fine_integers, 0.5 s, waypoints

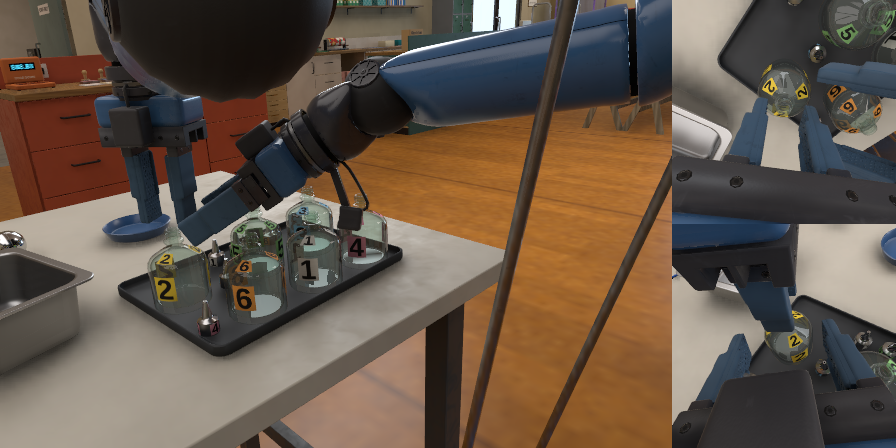R 436 229 108, 31 79 -53, 93 -36 0, 72. L 452 269 117, 0 0 -100, -52 -85 0, 32. Base. Camera -109 255 282, 90 -28 -34, -32 -95 -5
43596,22905,10819,-19344,-13307,-10790,7200,45240,26853,11652,30220,-8562,22,3242,0,0,0

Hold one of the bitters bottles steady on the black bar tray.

43622,22925,10816,-19357,-13288,-10777,7200,45250,26825,9706,30218,-8560,22,3242,6,0,-3
